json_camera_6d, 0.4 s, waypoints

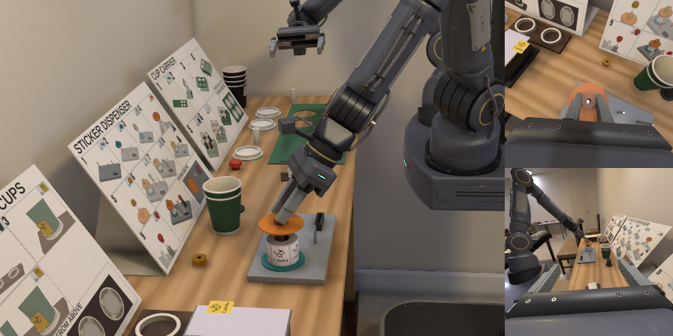R 111 -300 1644, -14 53 -84, -98 3 19, 110. L 51 80 1162, -53 81 24, -17 -37 91, 26. Base. Camera 1444, -7 -92 -39
{"right": {"position": [0.111, -0.300, 1.644], "rotation": [-0.127, -0.847, -0.516, -0.981, 0.032, 0.189], "gripper": 0.110}, "left": {"position": [0.051, 0.080, 1.162], "rotation": [-0.831, -0.446, -0.333, -0.166, -0.373, 0.913], "gripper": 0.026}, "base": [0.000, 0.000, 0.000]}

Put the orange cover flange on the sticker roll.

{"right": {"position": [0.111, -0.300, 1.644], "rotation": [-0.126, -0.848, -0.515, -0.981, 0.031, 0.189], "gripper": 0.110}, "left": {"position": [0.053, 0.099, 1.170], "rotation": [-0.831, -0.450, -0.328, -0.158, -0.373, 0.914], "gripper": 0.000}, "base": [0.000, 0.000, 0.000]}
